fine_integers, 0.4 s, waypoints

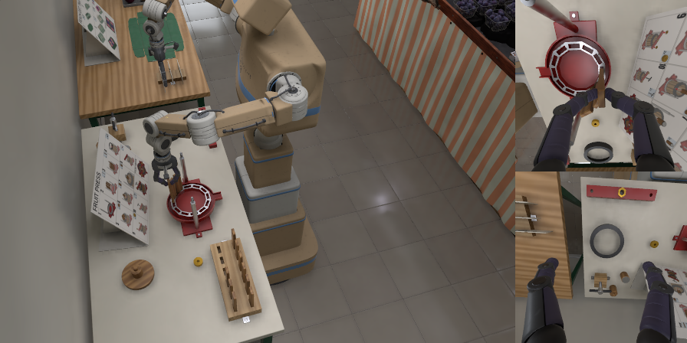R 380 -351 313, 0 0 -100, 0 100 0, 126, tips 0 -74 146, 0 74 147. L 457 157 189, -1 1 -100, 100 -1 -1, 4, tips 0 12 145, 0 -9 146. Base. Camera 456 1265 1537, -20 -61 -77, -96 29 1
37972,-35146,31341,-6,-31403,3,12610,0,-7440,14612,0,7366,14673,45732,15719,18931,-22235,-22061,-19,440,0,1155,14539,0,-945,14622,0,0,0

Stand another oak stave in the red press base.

37997,-35031,31376,-6,-31410,20,12610,0,-7436,14613,0,7360,14675,45872,15666,17532,-22281,-22124,-61,0,0,-97,13970,0,804,13745,54,-44,-1
